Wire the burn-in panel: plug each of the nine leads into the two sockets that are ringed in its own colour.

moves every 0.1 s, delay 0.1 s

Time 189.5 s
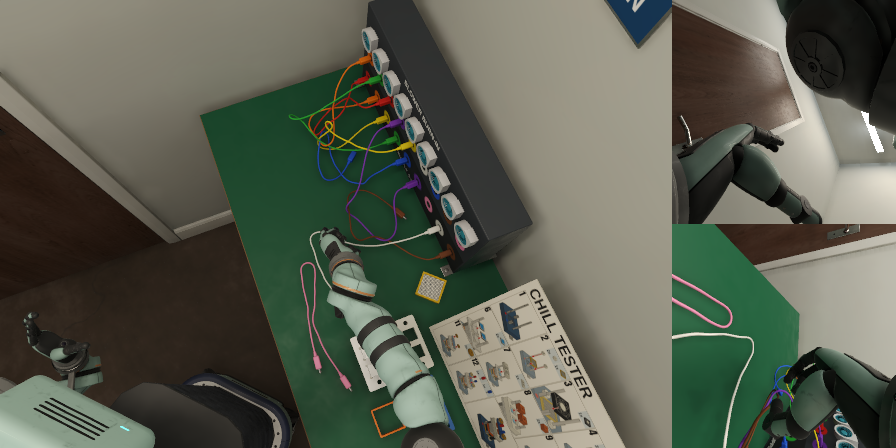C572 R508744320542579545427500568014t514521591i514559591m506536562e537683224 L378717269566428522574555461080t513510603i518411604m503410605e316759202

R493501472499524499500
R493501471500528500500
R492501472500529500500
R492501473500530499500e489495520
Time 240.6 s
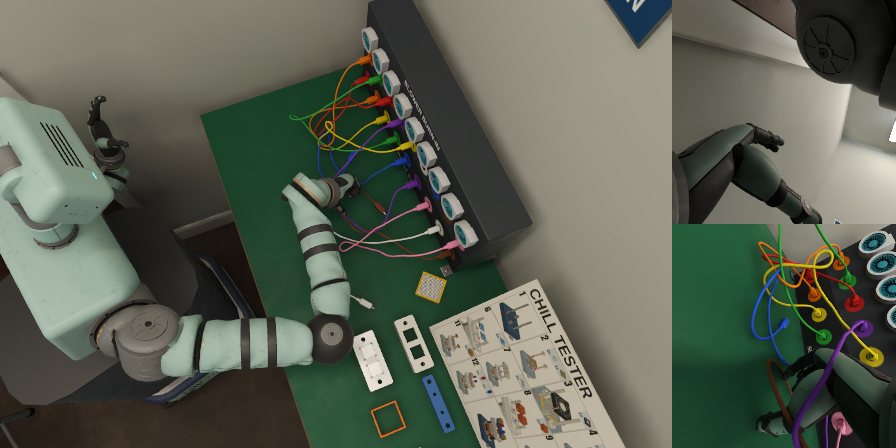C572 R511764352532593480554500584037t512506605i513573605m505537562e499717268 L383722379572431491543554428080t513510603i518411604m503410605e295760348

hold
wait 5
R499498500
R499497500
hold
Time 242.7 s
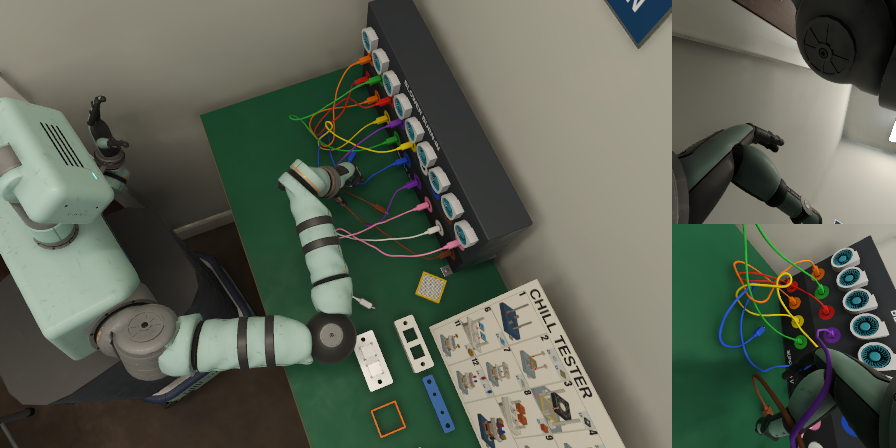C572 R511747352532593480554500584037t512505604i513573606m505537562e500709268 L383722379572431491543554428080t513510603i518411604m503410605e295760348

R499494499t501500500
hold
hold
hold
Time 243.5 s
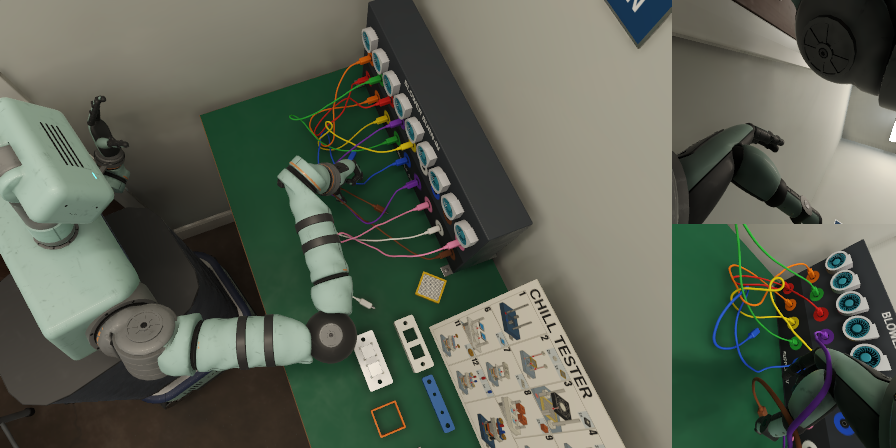C572 R511745352532593480554500584037t513505604i513573606m505537562e500707268 L383722379572431491543554428080t513510603i518411604m503410605e295760348

R508498500t499512500i500489500
R509498500t499511500i500489500
R510499500t500509500i500488500
R512499500t500509500i500494500
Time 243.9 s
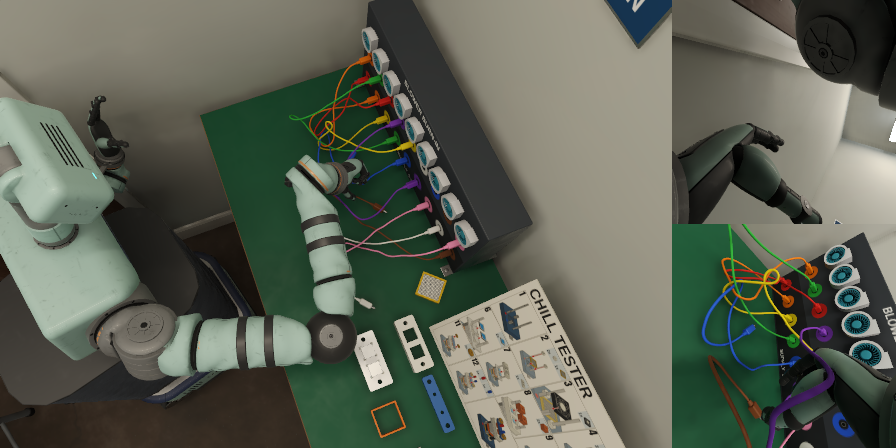C572 R515745352532593480554500584019t512517605i513561606m505537562e500708267 L383722379572431491543554428080t513510603i518411604m503410605e295760348

R512498499t500503500i500494500
R511497499t500504500
R509497499t500502499i500494499
R508496499t500501500i500499500
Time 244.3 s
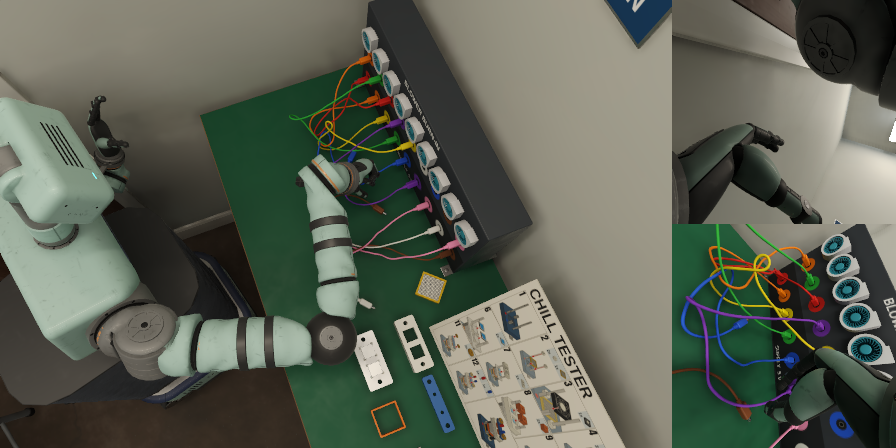C572 R521744352532593480554500584009t513524605i513553606m505537562e500708267 L383722379572431491543554428080t513510603i518411604m503410605e295760348

R506494499t500501500
R504493499i500502500
R502492499
R500490499
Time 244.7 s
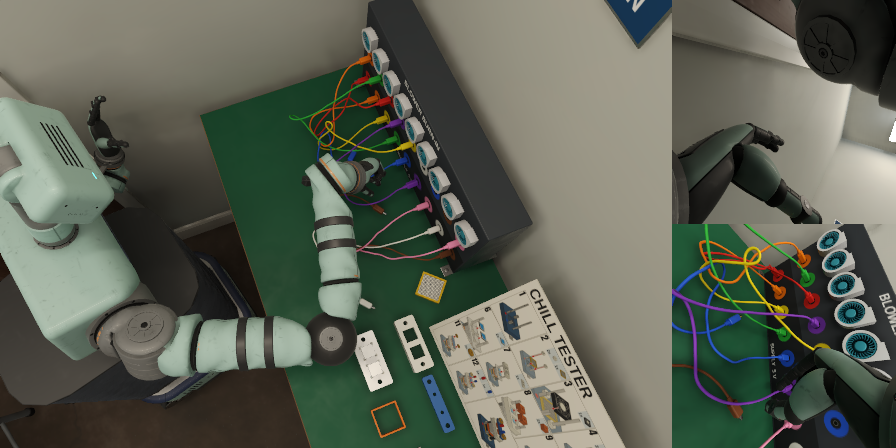C572 R524743352532593480554500584008t513525605i513553605m505537562e500707267 L383722379572431491543554428080t513510603i518411604m503410605e295760348

R499488499
R499486498
R498486498
R497487498
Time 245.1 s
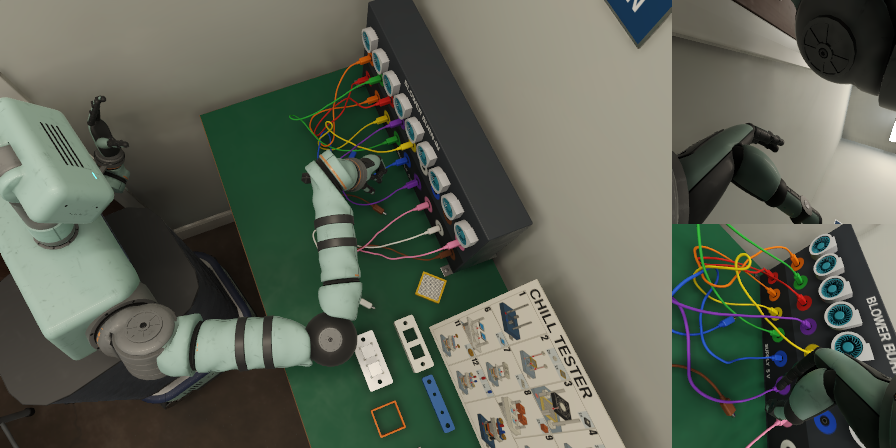C572 R524737351532593480554500584008t513525605i513554605m505537562e500704266 L383722379572431491543554428080t513510603i518411604m503410605e295760348

R497489499
R498491499
R499494499
hold
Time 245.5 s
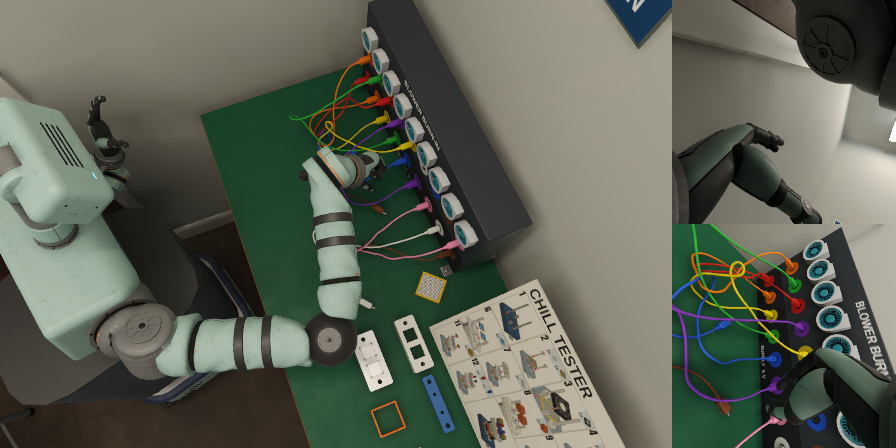C572 R523734351532593480554500584008t513525605i513554605m505537562e500703266 L383722379572431491543554428080t513510603i518411604m503410605e295760348

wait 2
Rt500499500i500502500
Rt499492501i499509501
Rt500483502i499519502
Rt500472500i499525500
Rt501472498i500521499
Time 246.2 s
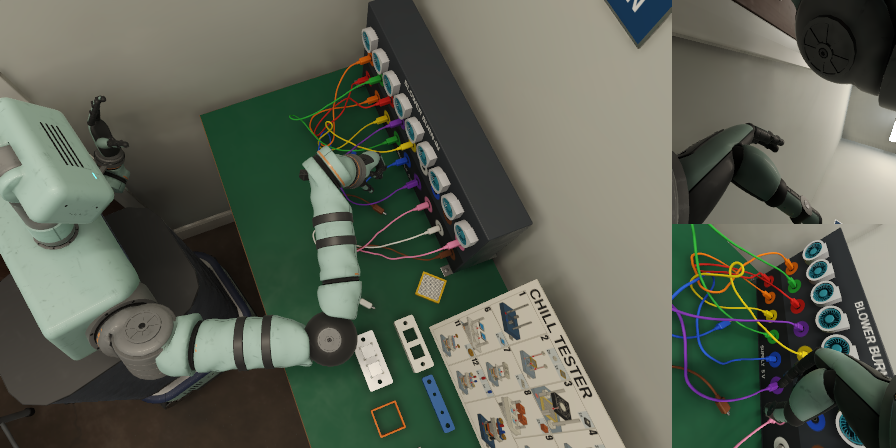C572 R523734351532593480554500584018t512518606i512562607m505537562e500703266 L383722379572431491543554428080t513510603i518411604m503410605e295760348

Ri501516498
Rt500489497
Ri501507498
hold
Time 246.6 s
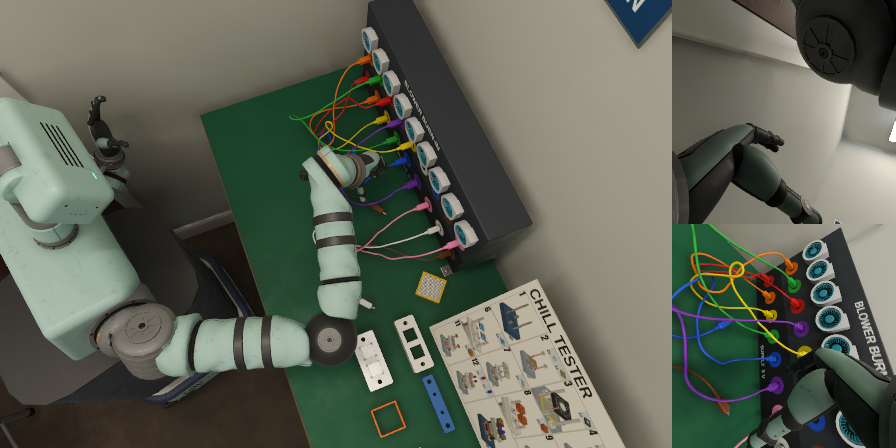C572 R523734351532593480554500584057t513492604i513585605m505537562e500703266 L383722379572431491543554428080t513510603i518411604m503410605e295760348

hold
R502504496498502498500t500506501i500495501
R506511492496505496500t500510499i499488496
R511516486492509491500t500514493i499484489
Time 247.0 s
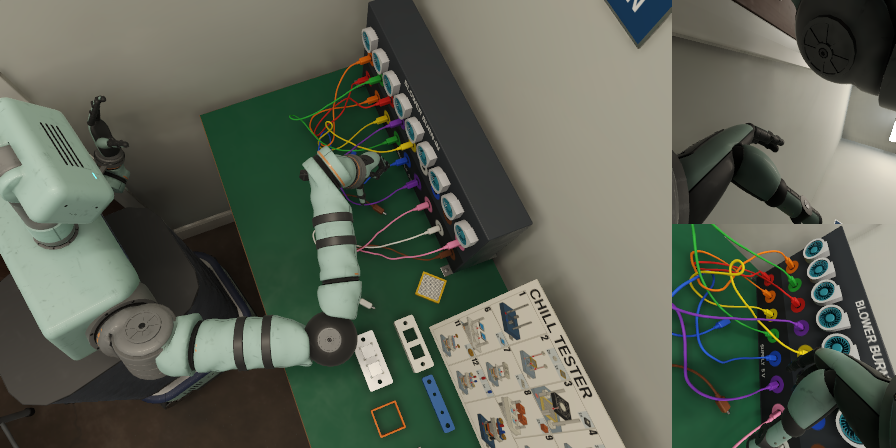C572 R524735350533592478555500584059t513491603i513588604m505537562e500703267 L383722379572431491543554428080t513510603i518411604m503410605e295760348

R515521480489513486500t500515487i500487487
R514529481489513486500t500511488i501490490
R511535485491510489500t500511492i501490496
R506529492495505494500t501510497i501490499
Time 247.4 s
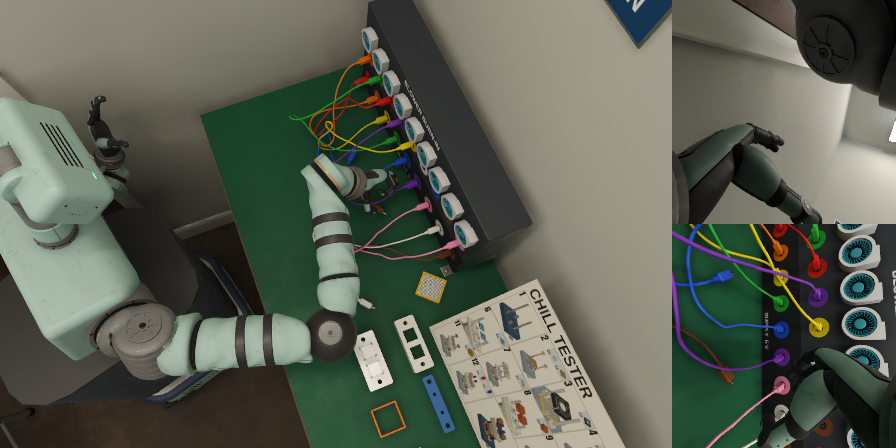C572 R530745342542581460568501573032t513508594i513569593m505537562e500706269 L383722379572431491543554428080t513510603i518411604m503410605e295760348

R501519497498502498500t501511499i500495500
R499508499i501495500
Rt500501500i500496500
hold
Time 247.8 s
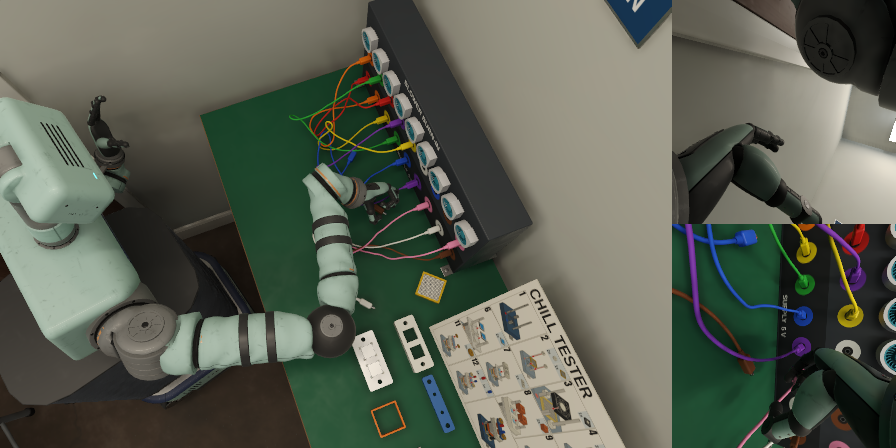C572 R532754340544577453572501569017t514519591i514560592m505537562e499711270 L384722379572431491543554428080t513510603i518411604m503410605e295760348

Rt500499500i500498500
Rt501503500
R499499499t500500499i500498500
R499503499t500501500i500499500
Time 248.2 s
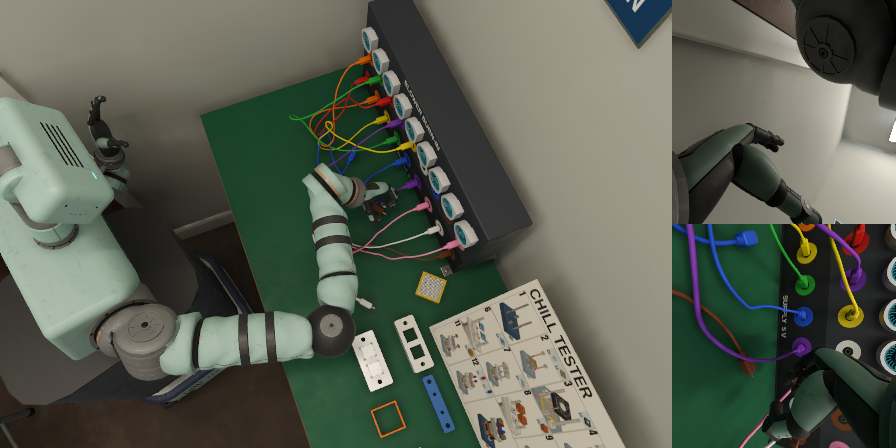C572 R532755340544577454572501569014t514520591i514557592m505537562e499712270 L383722379572431491543554428080t513510603i518411604m503410605e295760348

R499506500t500501500
R499509500t500504499i500497498m500500498
R499512500t501500500i500500499m499500500e499504502
R498512501500499500500t500501500i500501500
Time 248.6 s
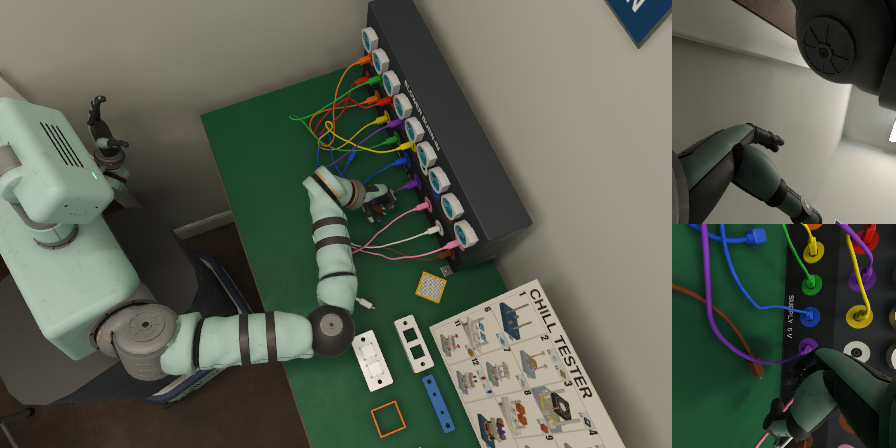C572 R532759340544577454572501569012t514522590i515555591m505537561e499713271 L383722379572431491543554428080t513510603i518411604m503410605e295760348

R497509502500497500500m500500501
R496506504500495500500
R495503507500494500500
R495501508500493500500
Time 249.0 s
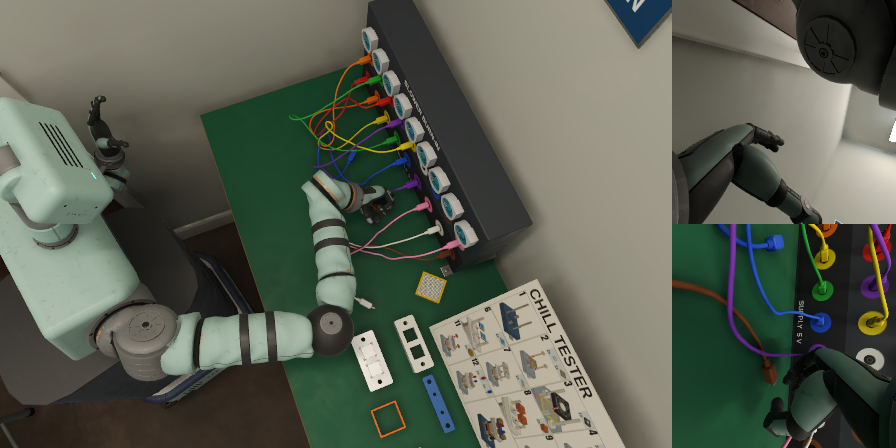C572 R531763342547577456568501573012t514522590i514557591m505537562e499715271 L383722379572431491543554428080t513510603i518411604m503410605e295760348

R494499508501492500500
R495498507501492500500
R497498506500493500500
R498499503i500501501
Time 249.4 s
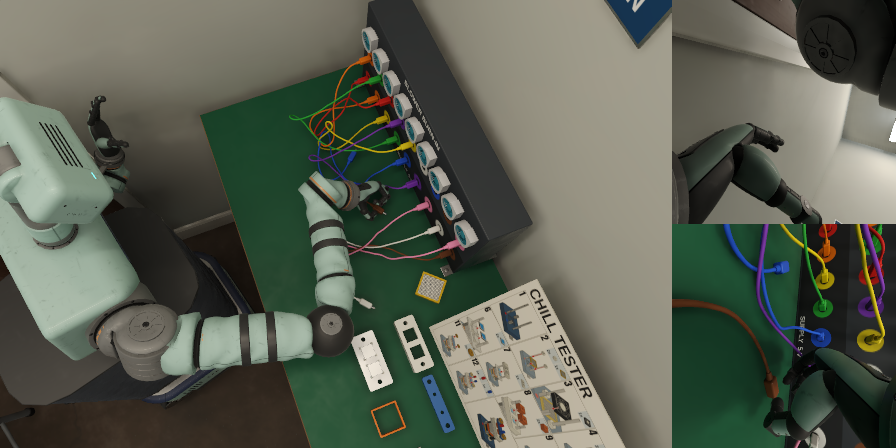C572 R529763346551577462559500580012t514522590i514557591m505537562e499715271 L383722379572431491543554428080t513510603i518411604m503410605e295760348

hold
hold
hold
R499501500500499499500
R498503500500498499500
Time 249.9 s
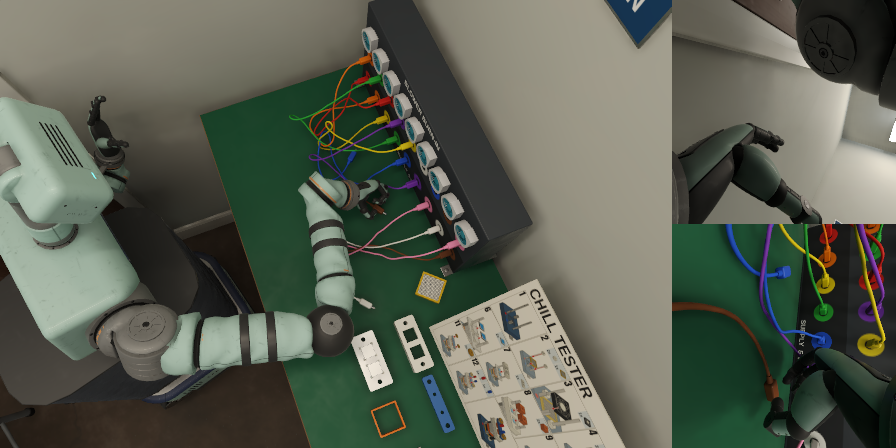C572 R529763347552577463558501582012t514522590i514557592m505537562e499715271 L383722379572431491543554428080t513510603i518411604m503410605e295760348

R498505500i499500499
R499505500
R500503500i500500499
hold
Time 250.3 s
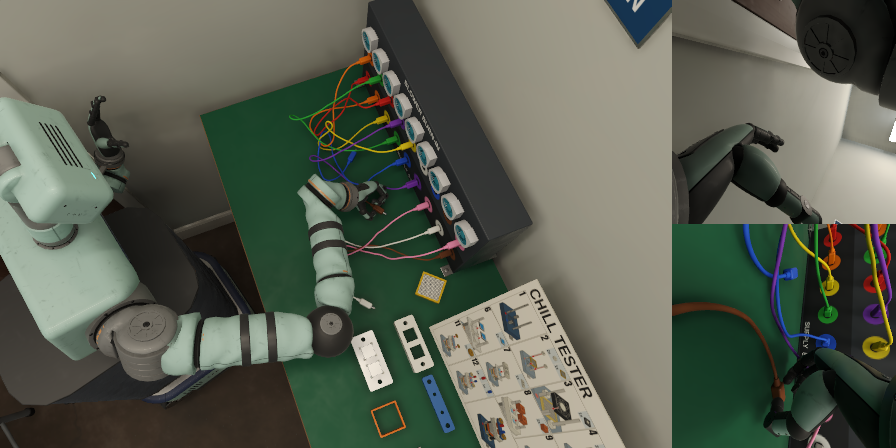C572 R529766347553576464556500583012t514522590i514557592m505537562e498717271 L383722379572431491543554428080t513510603i518411604m503410605e295760348

hold
R499498499t500503500i500497500
Rt501505500i501495500
hold
Ri500495500
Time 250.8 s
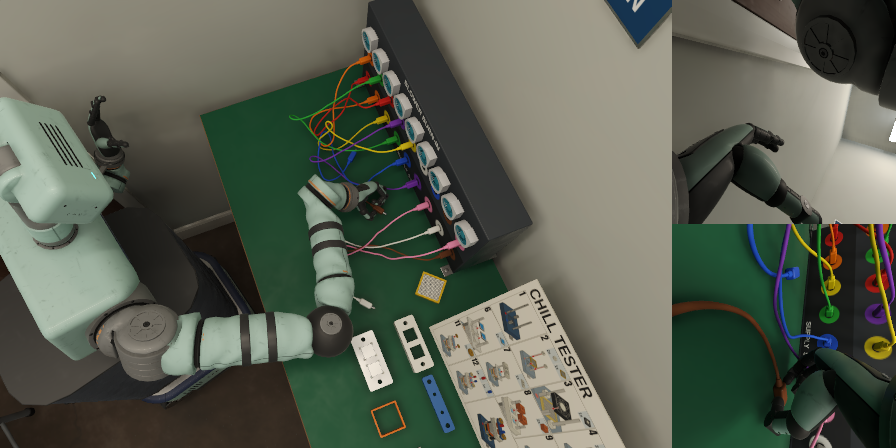C572 R529766347553576464556500583009t514524590i514555591m505537562e498717271 L383722379572431491543554428080t513510603i518411604m503410605e295760348

Ri500495500
Rt500501500
Ri500499500
Rt500506497i501492496m500500499
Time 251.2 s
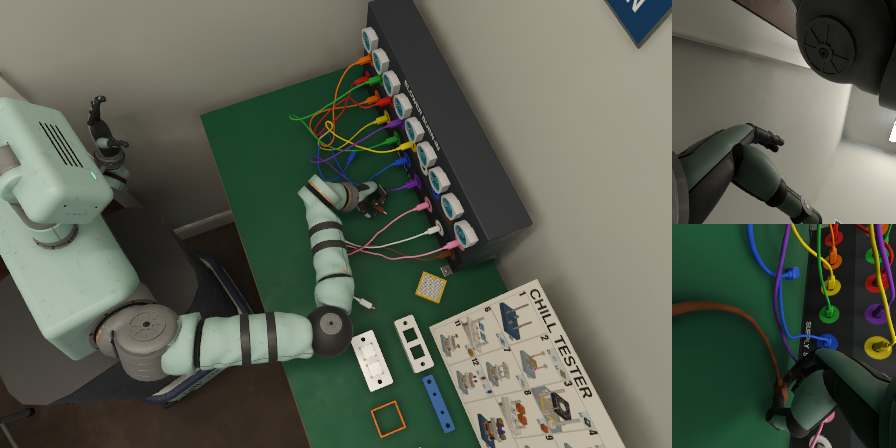C572 R529766347553576464557500583004t515527591i515550592m505537562e498717271 L383722379572431491543554428080t513510603i518411604m503410605e295760348

Rt502516491i504484490m500500497
Rt503522486i505479485
Rm500500497
Ri505479485m500500497
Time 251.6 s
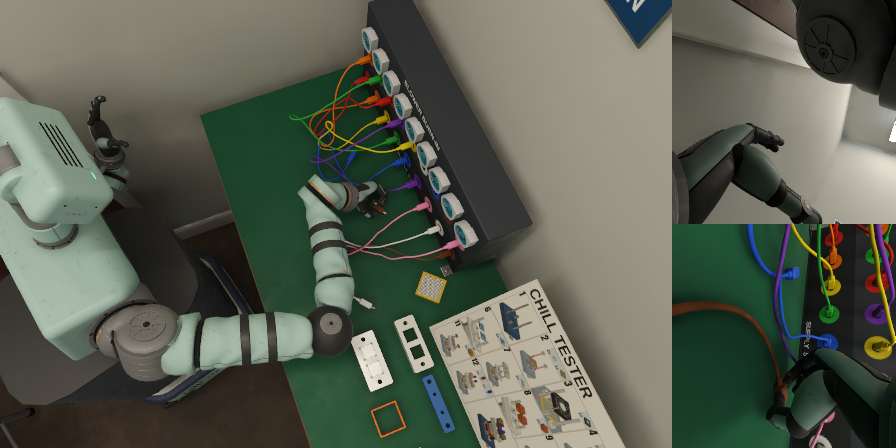C572 R529766347553576464556500583003t515528590i515549591m505537559e498717271 L383722379572431491543554428080t513510603i518411604m503410605e295760348

Rt503522485i505479484
Rt503523485i505478484m500500497
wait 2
Rt503523484i505477483m500500498
R499498499
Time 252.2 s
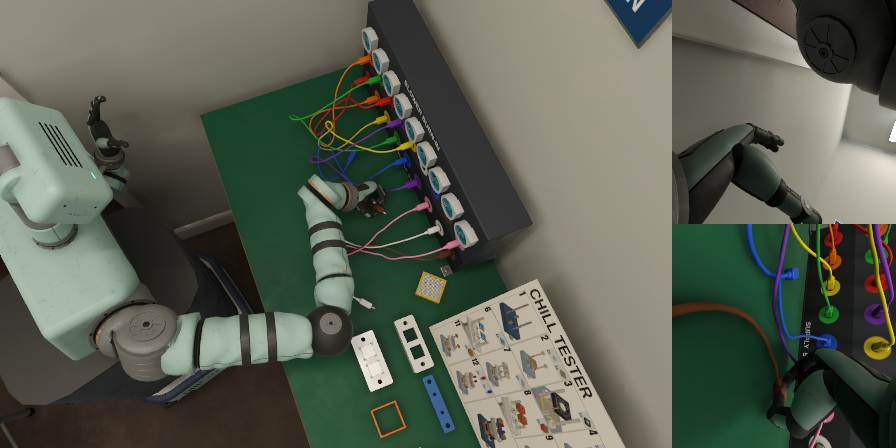C572 R529766347553576464556500583002t515528591i515549592m505537555e498717271 L383722379572431491543554428080t513510603i518411604m503410605e295760348

R499493499
R500486498500499500500t503524484i505477482m500501498
R504475494500492499500
R508468488500485500500
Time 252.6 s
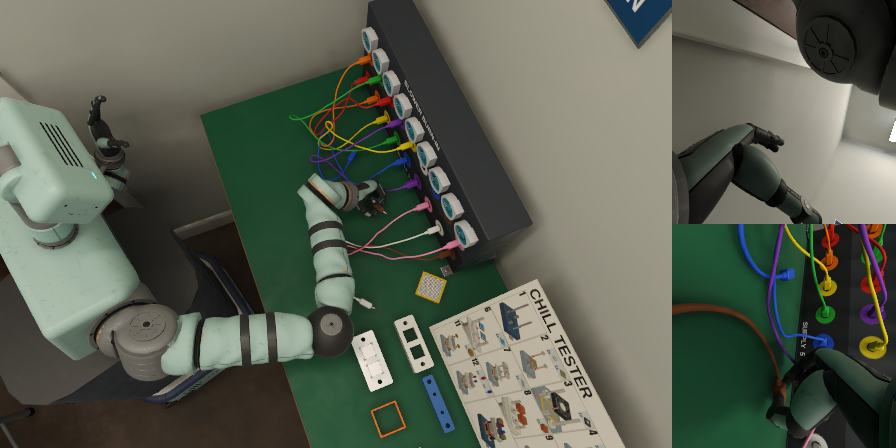C572 R529763347553577464556500583002t515528591i515548593m505537554e499715270 L384722379572431491543554428080t513510603i518411604m503410605e295760348

R512468482500478500500e501473458
R515470479500472500500
R516473479500470501500
R516475479500470501500
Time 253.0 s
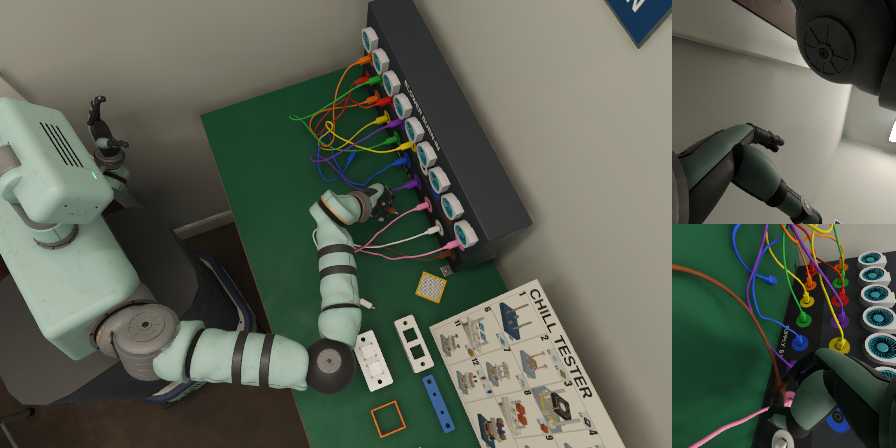C572 R534750340562576483526500596003t515528591i515548593m505538552e499705253 L383722379572431490543554428080t513510603i518411604m503410605e295760348

R517476479500470500500
R519476479500471500500
R524476480501475500500
R526477483501480500500
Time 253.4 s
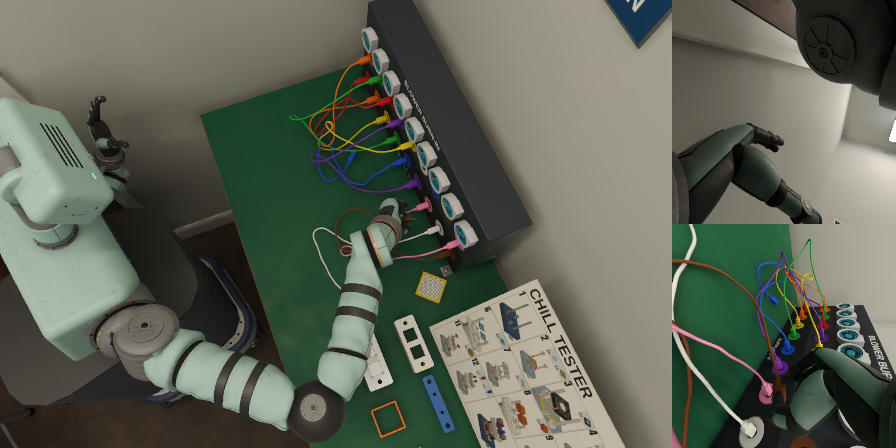C572 R542740332563577511481501598003t515528591i515548593m505538552e494695238 L383722378572431490543554428080t513510603i518411604m503410605e295760348

R521485491501487499500
R514493499
R506498501
hold
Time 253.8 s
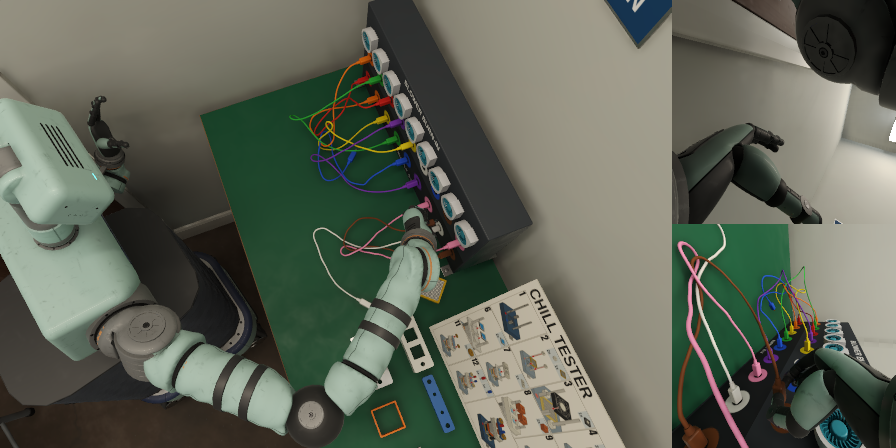C572 R551734328560576525462500592003t515528591i515548593m505538552e494697237 L384722378572431490543554428080t513510603i518411604m503410605e295760348

hold
hold
hold
hold
R499498501
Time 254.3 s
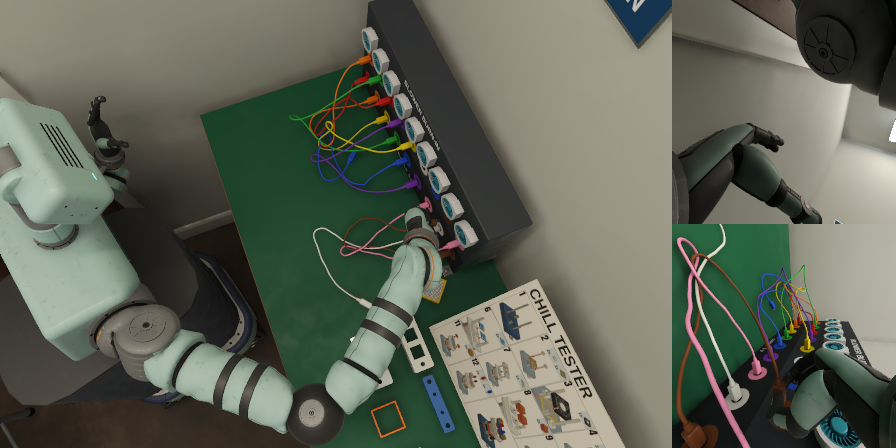C572 R552734328560576525462500592003t515528591i515548593m505538552e494697237 L384722378572431490543554428080t513510603i518411604m503410605e295760348

hold
hold
R501498502500500501500
R504497504500499502500
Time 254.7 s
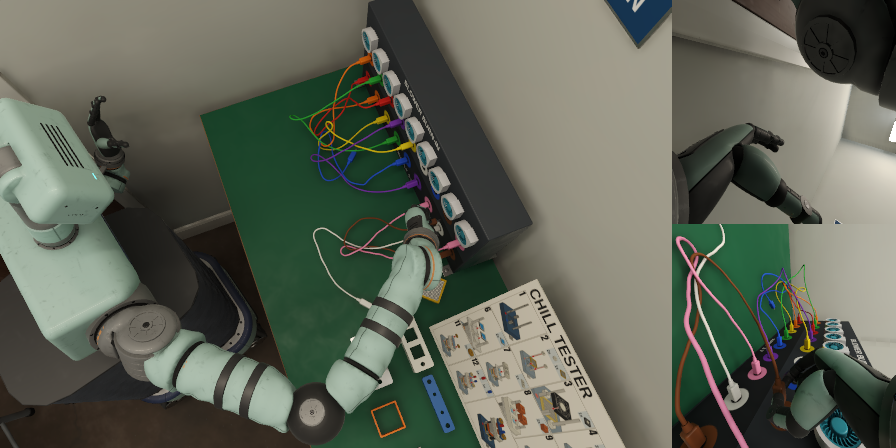C572 R552734329560576525462500592003t515528591i515548593m505538552e494697238 L384722378572431490543554428080t513510603i518411604m503410605e295760348

R505498504
R505498503499500501500
R505498502
R505498502
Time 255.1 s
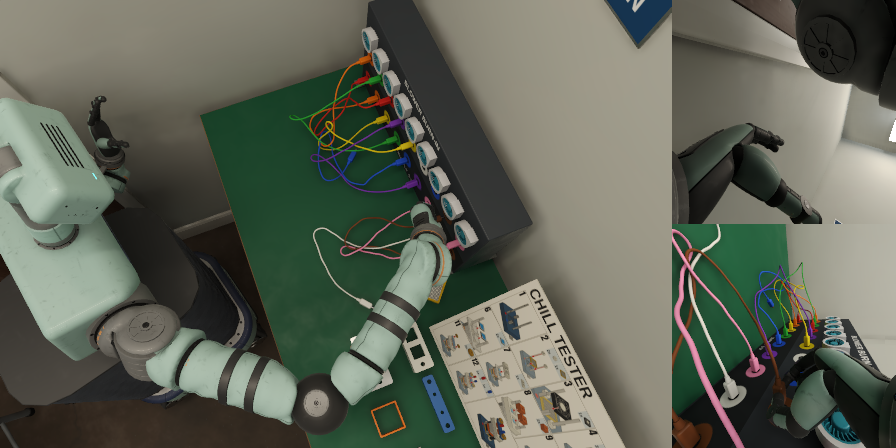C572 R555734330558578525461500592003t515528591i515548593m505538552e496698241 L384722379572431491543554428080t513510603i518411604m503410605e295760348

R505498502
R506498502
R507499501
R508500501
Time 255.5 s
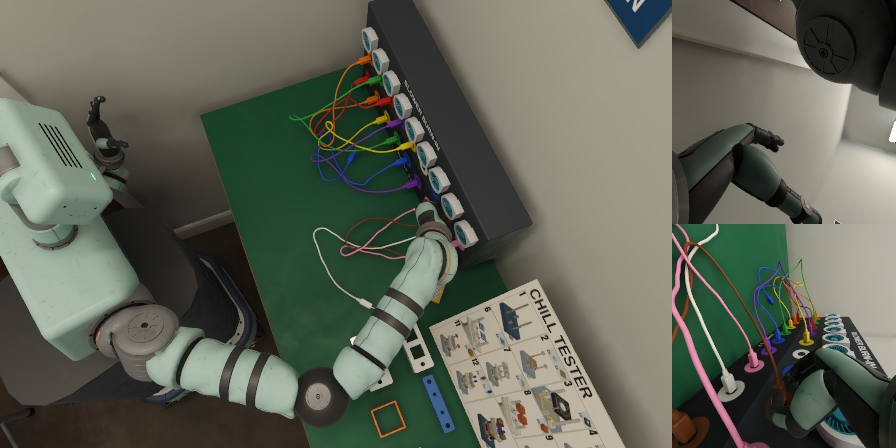C572 R557734331558578525461500592003t516528591i516548593m505538552e497699244 L383721378572431490543554428080t513510603i518411604m503410605e295760348

R509501501
R509500501
R509500501
hold
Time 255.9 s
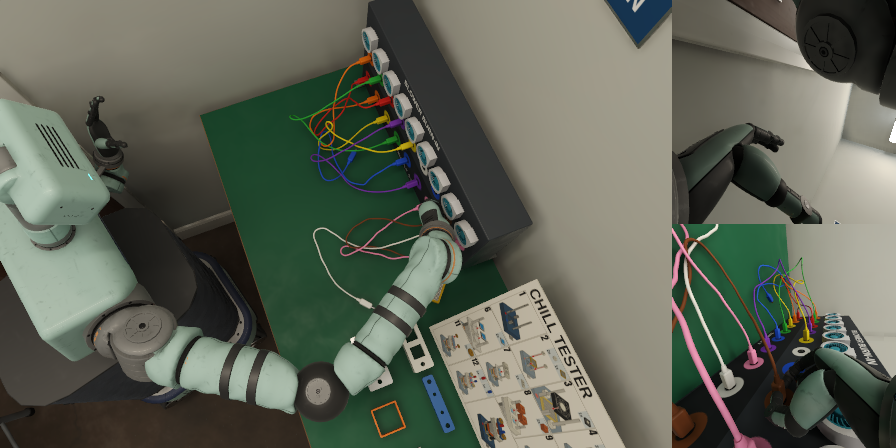C572 R559734331558578525461500592003t518528591i516548593m505538552e497700246 L383721378571431490543554428080t513510603i518411604m503410605e295761348

hold
R504500500t500514493i502486492
R500499500t499500500i500499500
R499498500t500499500i500501500
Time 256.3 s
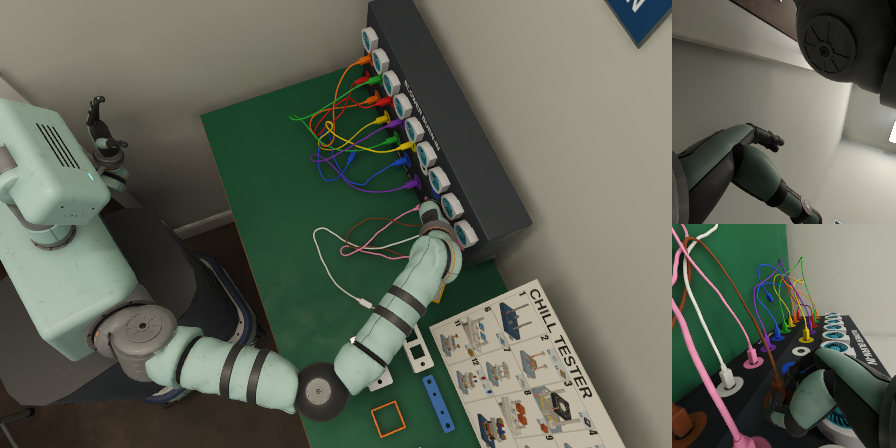C572 R559734331558578525461500592003t518528591i516548593m505538552e497700246 L383722379571431491543554428080t513510603i518411604m503410605e295761348

R498498500t500498500i500502500
R494494498500500500500t500498500i500503500e498494496
R487490496500499500500t500497500i500503500e497491492
R475487499500496500500t498493500i499508499m500499504e496491489
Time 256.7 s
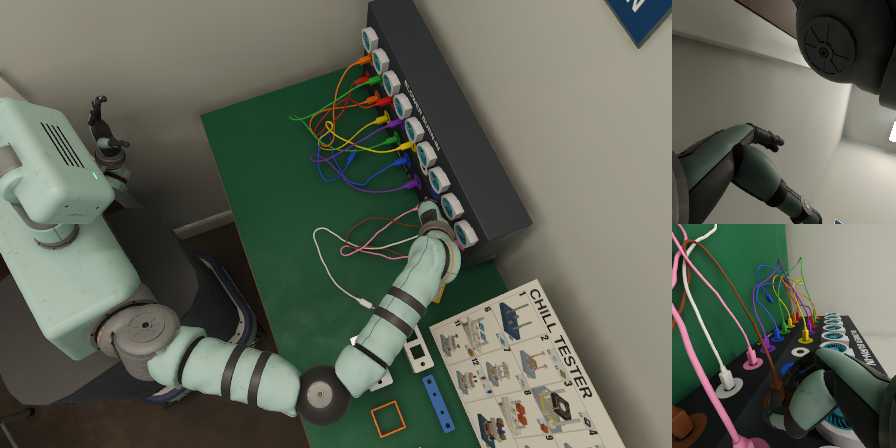C572 R557733331558578525461500592007t518525591i516551593m505538552e497698244 L384722379572431491543554428080t513510603i518411604m503410605e295760348

R465490505500492500500t497494500i499506499m500500505
R459500518500484500500t497498499m500500505
R457511531501476500500t498501499m500500505
R458518537501471500500m500500504
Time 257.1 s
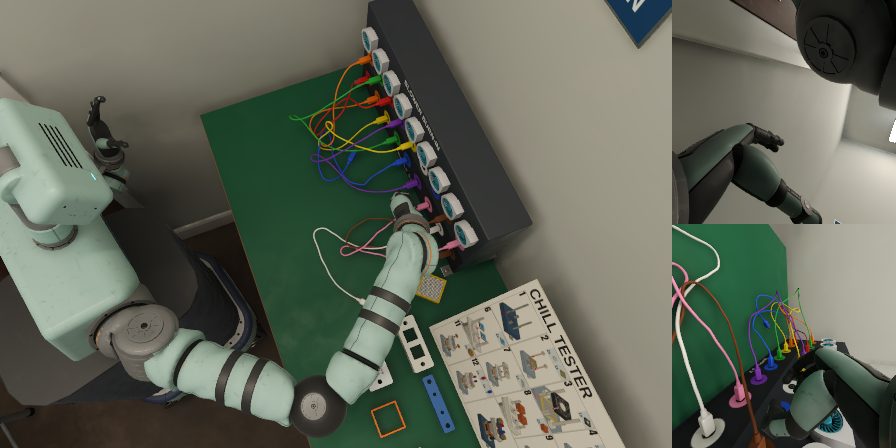C572 R539732339551577538440500580014t515521591i515557592m505537558e496698242 L383722378572431490543554428080t513510603i518411604m503410605e295760348

R460521538501470500500m500499504e509522532
R461523539501472500500t499501500
R463525538501476499500
R472528532500484499500m500500501
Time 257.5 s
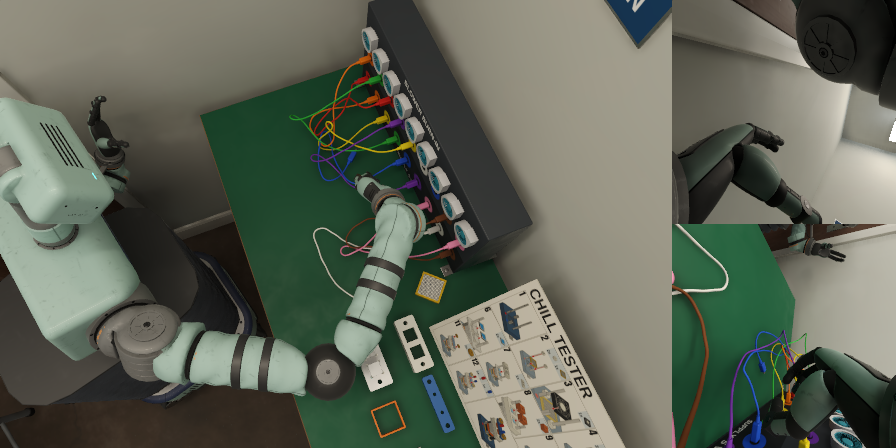C572 R522744357531577556412499548012t514522590i515557592m505536562e499709257 L384722379572431491543554428080t513510603i518411604m503410605e295760348

R481529524500492500500
R489523515
R495514508
R498505503
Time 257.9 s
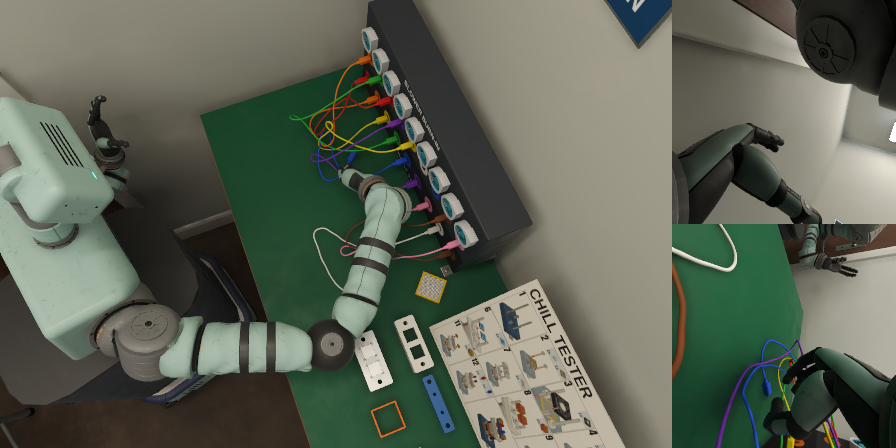C572 R516754365526577559409499542012t514522590i515557592m505537562e499716265 L384722379572431491543554428080t513510603i518411604m503410605e295760348

hold
R499499499
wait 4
R499498499
hold
hold
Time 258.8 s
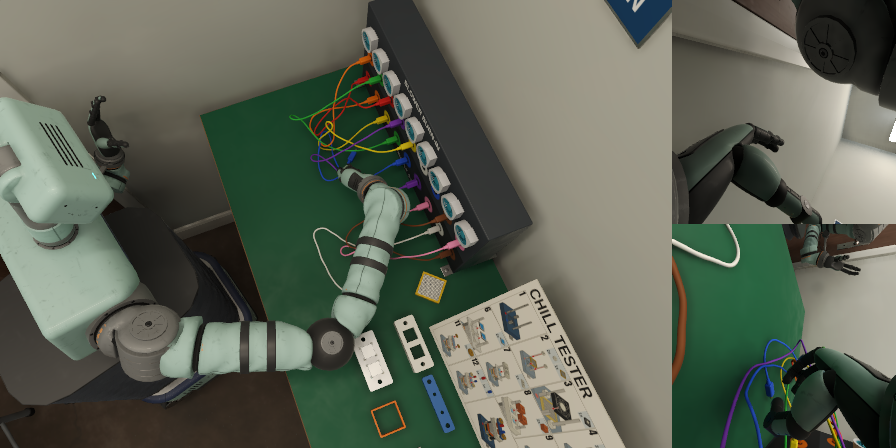C572 R516755365527577558409499542012t514522590i515557592m505537562e499716265 L383722379572431491543554428080t513510603i518411604m503410605e295760348

R498502503
R497505507e500501508
R496507512
R495508517
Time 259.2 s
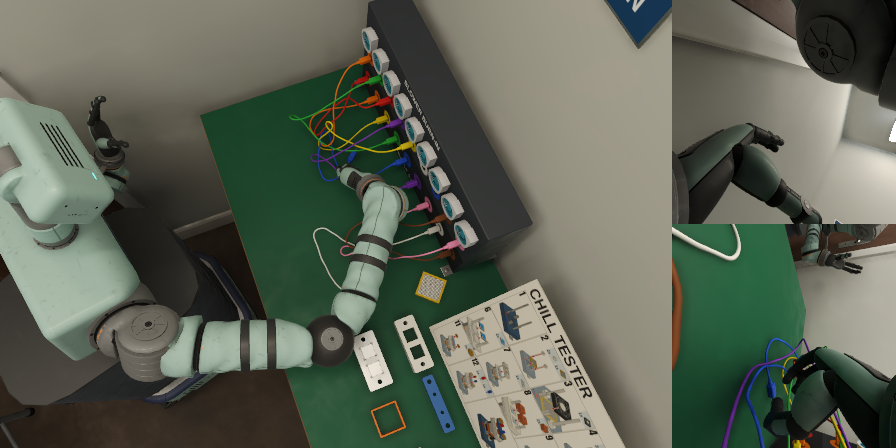C572 R516757367526577558409499542012t514522590i515557592m505537562e499716267 L384722379572431491543554428080t513510603i518411604m503410605e295760348

R494509522
R494509524
R494507521
R495504517
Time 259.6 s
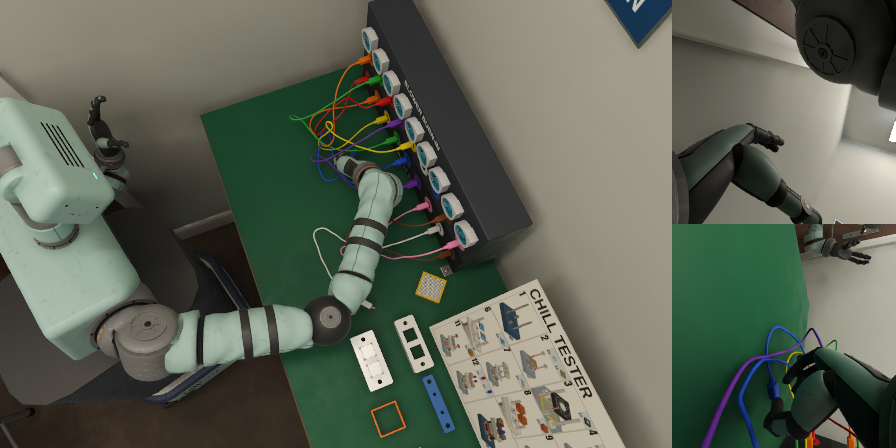C572 R513762378526577558409499542012t514522590i515557592m505537562e497720278 L383722379572431491543554428080t513510603i518411604m503410605e295760348

R497501512
R497500507
hold
R499498500
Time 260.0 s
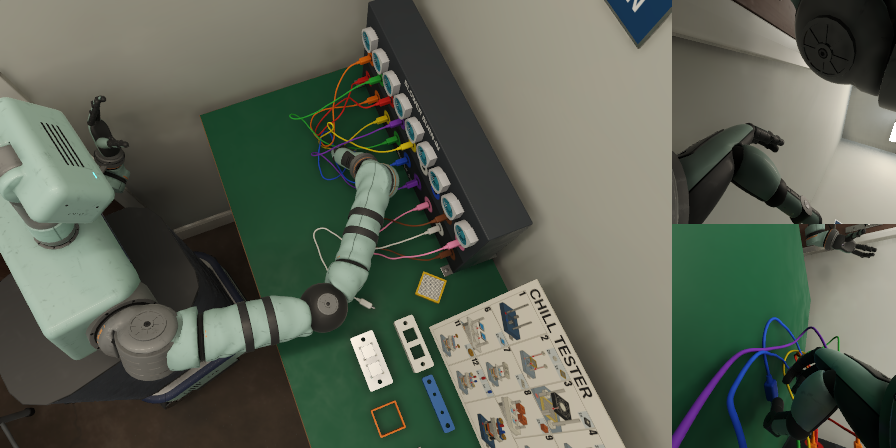C572 R512763382526577558409499542012t514522590i515557592m505537562e496721282 L383722379572431491543554428080t513510603i518411604m503410605e295760348

hold
hold
R499502499500501499500
R499505499500502499500
R499506499
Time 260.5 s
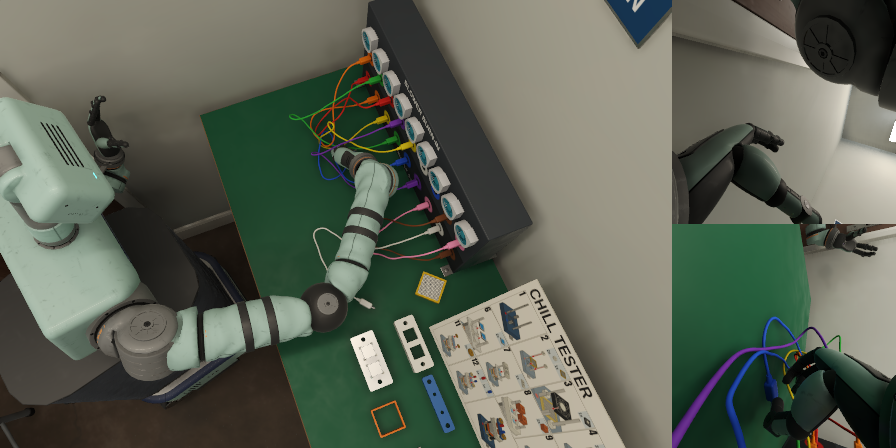C572 R512764382527577558409500543012t514522590i515557592m505537562e496721282 L383722379572431491543554428080t513510603i518411604m503410605e295760348

R499505499
R499503499
hold
hold
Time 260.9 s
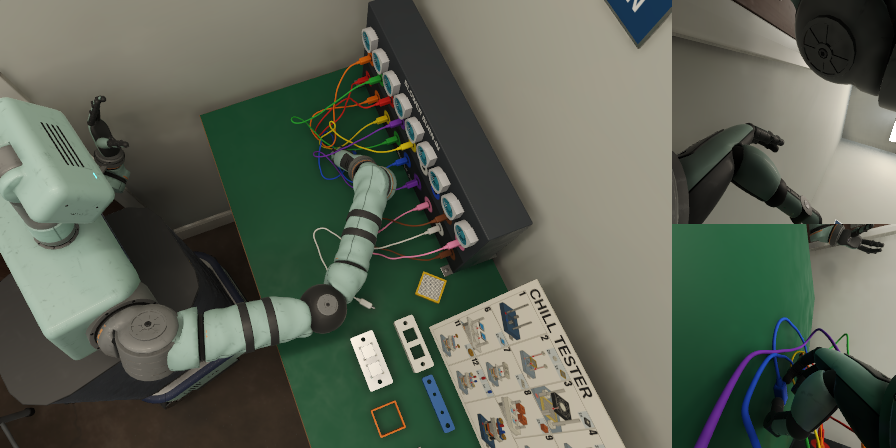C572 R512767382528577558410500544012t514522590i515557592m505537562e496723282 L383722379572431491543554428080t513510603i518411604m503410605e295760348

Rt501502500i500497499
Rt500505500i500495500
Ri500495500
Ri500495500
Rt500502500i500495500
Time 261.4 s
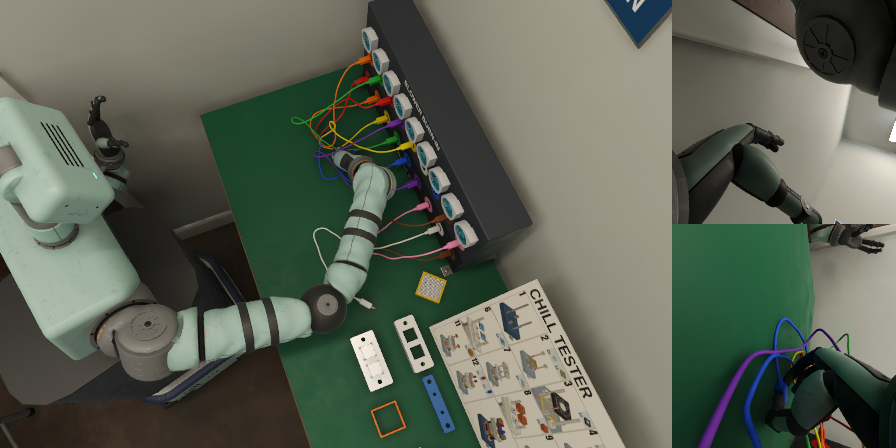C572 R512767382528577558410500544005t514526590i515552592m505537562e496723282 L383722379572431491543554428080t513510603i518411604m503410605e295760348

Ri501495500
Rt500497500i500499500
Rt501507496i502491495m500500499
Rt502517491i503484489m500500497
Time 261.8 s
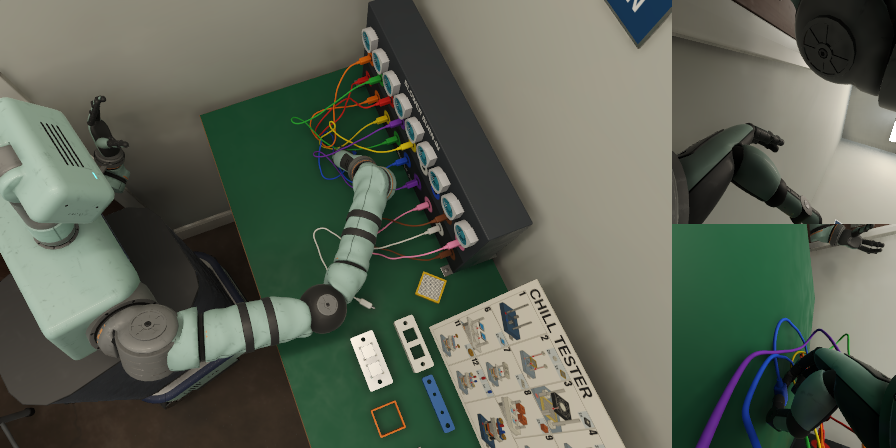C572 R512766382528577558410500544005t514526591i515549592m505537562e496723282 L383722379572431491543554428080t513510603i518411604m503410605e295760348

Rt504523486i505480484
Rt503522487i504480485m500500497
Rt503522486m500500497
hold
